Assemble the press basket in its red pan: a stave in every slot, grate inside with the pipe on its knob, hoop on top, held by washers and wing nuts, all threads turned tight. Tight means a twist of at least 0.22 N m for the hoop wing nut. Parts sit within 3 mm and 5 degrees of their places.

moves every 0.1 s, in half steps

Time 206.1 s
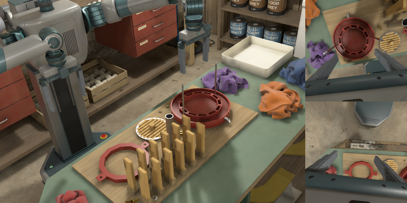C536 R404683511500600500576500565128e328628476 L531682562500600500424500435128e519626646

R498498501 L498498501
B502504504
B507513514
B514526527
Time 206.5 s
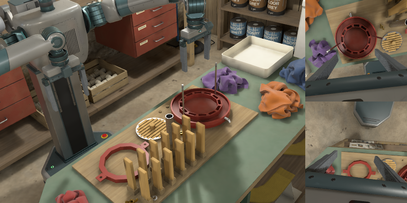C536 R409683512501600500574499567128e332628476 L535681567501600500426501433128e521626649

B521538540
B526548550
B528555557
B529557560
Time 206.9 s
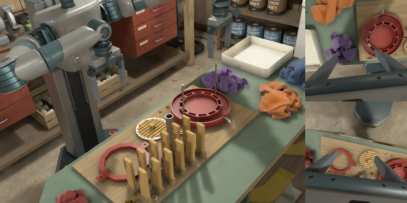C536 R450683527500600500564500577128e374628479 L567682599500600500436500423128e537626675

B528556559
B526550554
B522542545
B517531534
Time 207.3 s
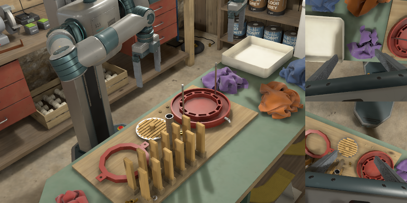C536 R485682548499600500552501585128e419628489 L590682636499600500448499415128e551626708

B510519520
hold
hold
L492494496
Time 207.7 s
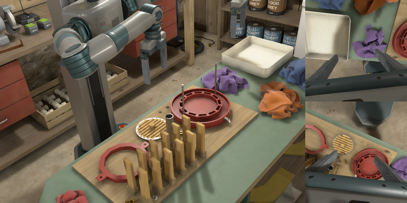C536 R489682550500600500550500587128e429628492 L592681641500600500450500414128e554626716

hold
hold
hold
hold
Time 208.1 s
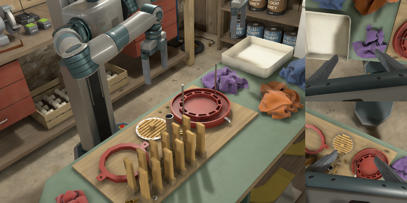C536 R490683551500600500550500587128e430628492 L593682641500600500450500413128e553626716

hold
hold
hold
hold
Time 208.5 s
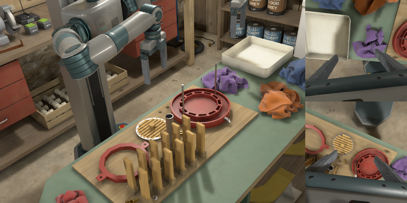C536 R490683550500600500550500587128e429628492 L593682641500600500450500413128e554626716

R508496484500502500460
R518494467500504500460
R536496438500508500460
R550502416500510500460
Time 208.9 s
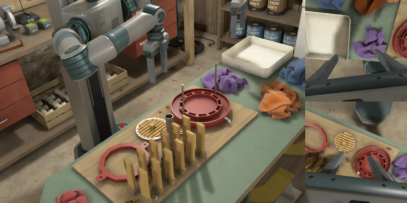C536 R494682545500600500552500585067e429629492 L593682641500600500450500413128e554626716

R561510398500512500460
R567516388499512498482e499520496
R570518383499512498500e507516500
R572520382499514498500
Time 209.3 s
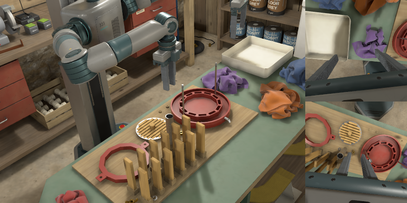C536 R504685527499600501558500581034e428632491 L593682641500600500450500413128e554626716

R572518382499514498500
R572518382498514497500
R572518382496514498500
R572520382496514498500
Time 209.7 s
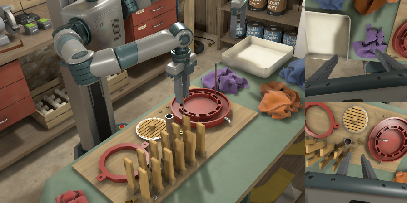C536 R516688508499600501564500577034e433634492 L593682641500600500450500413128e553626716

R571520385497512500500
R566520391498512497500
R557522408498510497500
R543524431498508497500
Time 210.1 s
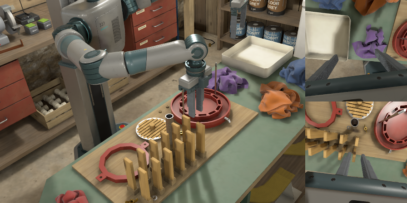C536 R527692491499600502569499572034e441636496 L593682641500600500450500413128e553626716

R526518458
R512508479
hold
hold
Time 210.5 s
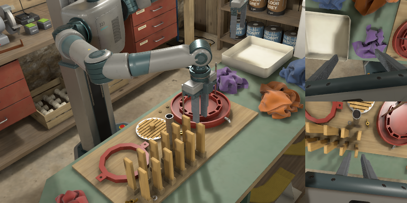C536 R529693487500600501570499571034e445637498 L593682641500600500450500413128e553626716

R498498501
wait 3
R497496502
hold
hold
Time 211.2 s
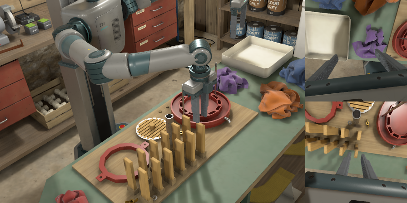C536 R529693487500600500570500571034e445637498 L593682641500600500450500413128e553626716

hold
hold
R500514503
R500534503
R500556503
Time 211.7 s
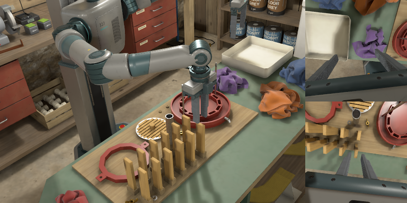C536 R529695488500600500570499571034e445638498 L593682641500600500450500413128e553626716

R498568501
R497572500
R498568501
R497556502
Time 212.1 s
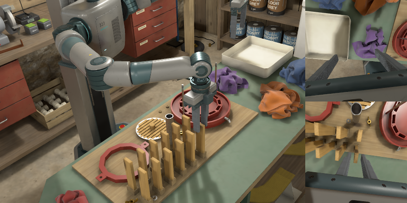C536 R529706487500600500570500571034e444644497 L593682641500600500450500413128e553626716

R498542501
R497524500
R497510500
hold
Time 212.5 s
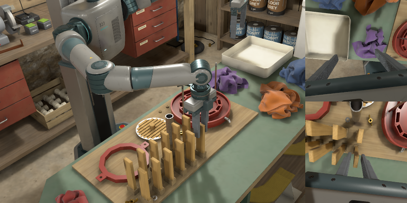C536 R529712487500600500570500571034e444647497 L593682641500600500450500413128e553626716

hold
hold
R498498501500500500466
hold
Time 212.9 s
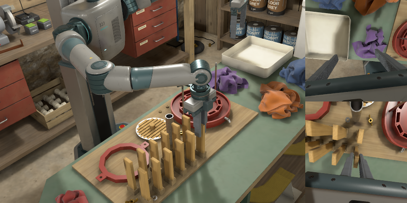C536 R529712487500600500570500571011e444647497 L593682641500600500450500413128e553626716

hold
hold
R498484501
R498458501
R498430504500504500500
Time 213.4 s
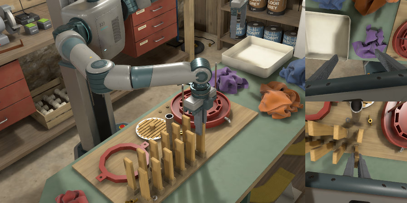C536 R529709487500600500570500571011e444646497 L593682641500600500450500413128e553626716

R497412510498508501500e511450512
R497414530500518500500
R498428558500530500500
R501448592500542500500
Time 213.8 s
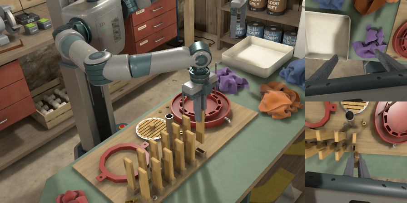C536 R530696493500600500577500563011e444639497 L593682641500600500450500413128e553626716

R502466620500552500500
R502478638500560500500
R500484647501562502500
R495486651503564500500
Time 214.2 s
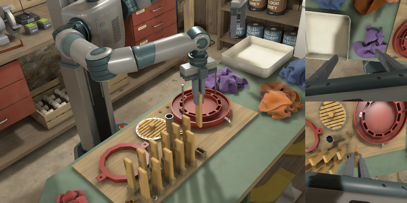C536 R530693514500600499593500536011e446636499 L593682641500600500450500413128e553626716

R487488651503564500500
R481488649502564499500
R473488649502564499500
R467488647503564500500e532478526
